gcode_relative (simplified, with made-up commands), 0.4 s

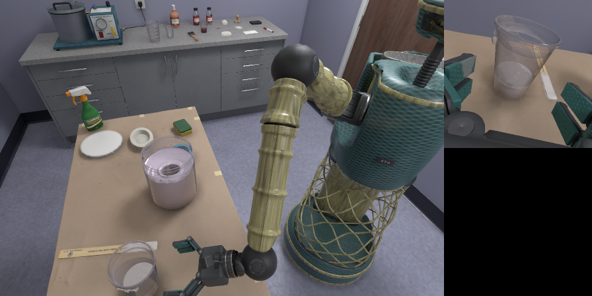R 920 -474 105, 42 -84 -34, -89 -45 0, 112. Camera 1099 -239 787, -65 -34 -67, -47 88 1

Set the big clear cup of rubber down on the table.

G91 G1 X-6.7 Y16.0 Z33.9 A6.8 B3.3 C0.5 S112.0
